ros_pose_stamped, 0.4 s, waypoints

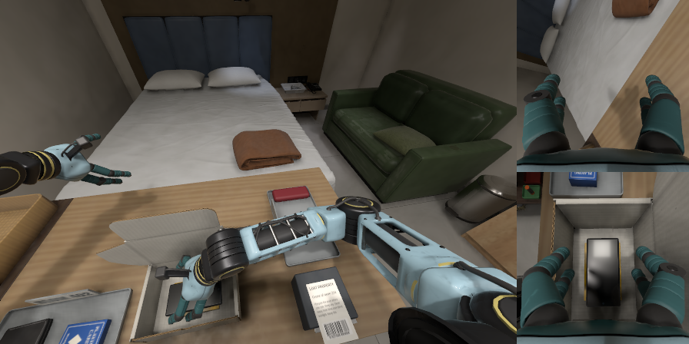R 260 148 865, 0 57 -82, 100 0 0, 90, tips 19 -53 131, 19 53 131, -19 52 131, -19 -52 131. L 581 347 1047, 79 -19 -58, -59 -48 -65, 112, tips 19 66 131, 19 -66 131, -19 -66 131, -19 66 131. Base. Camera 133 -13 1370, 70 -13 -70, -18 -98 0
right_pose: {position: {x: 0.2599, y: 0.1477, z: 0.8652}, orientation: {x: -0.676, y: -0.673, z: -0.213, w: 0.212}}
right_gripper: {position: 0.0896}
right_thumb: {thumb_x: 0.0186, thumb_y: -0.0530, thumb_z: 0.1313}
right_index: {index_x: 0.0186, index_y: 0.0529, index_z: 0.1311}
right_middle: {middle_x: -0.0186, middle_y: 0.0525, middle_z: 0.1313}
right_ring: {ring_x: -0.0186, ring_y: -0.0523, ring_z: 0.1315}
left_pose: {position: {x: 0.5805, y: 0.3473, z: 1.0467}, orientation: {x: -0.746, y: 0.485, z: -0.431, w: 0.153}}
left_gripper: {position: 0.1117}
left_thumb: {thumb_x: 0.0186, thumb_y: 0.0660, thumb_z: 0.1311}
left_index: {index_x: 0.0186, index_y: -0.0661, index_z: 0.1310}
left_middle: {middle_x: -0.0186, middle_y: -0.0661, middle_z: 0.1310}
left_ring: {ring_x: -0.0186, ring_y: 0.0660, ring_z: 0.1311}
base: {forward: 0.0000, left: 0.0000, turn_left: 0.000}

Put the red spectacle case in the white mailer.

right_pose: {position: {x: 0.2426, y: 0.1326, z: 0.9475}, orientation: {x: -0.676, y: -0.673, z: -0.213, w: 0.212}}
right_gripper: {position: 0.0901}
right_thumb: {thumb_x: 0.0186, thumb_y: -0.0532, thumb_z: 0.1313}
right_index: {index_x: 0.0186, index_y: 0.0532, index_z: 0.1311}
right_middle: {middle_x: -0.0186, middle_y: 0.0527, middle_z: 0.1313}
right_ring: {ring_x: -0.0186, ring_y: -0.0524, ring_z: 0.1318}
left_pose: {position: {x: 0.5805, y: 0.3475, z: 1.0467}, orientation: {x: -0.745, y: 0.485, z: -0.431, w: 0.153}}
left_thumb: {thumb_x: 0.0186, thumb_y: 0.0661, thumb_z: 0.1310}
left_index: {index_x: 0.0186, index_y: -0.0662, index_z: 0.1310}
left_middle: {middle_x: -0.0186, middle_y: -0.0662, middle_z: 0.1310}
left_ring: {ring_x: -0.0186, ring_y: 0.0662, ring_z: 0.1310}
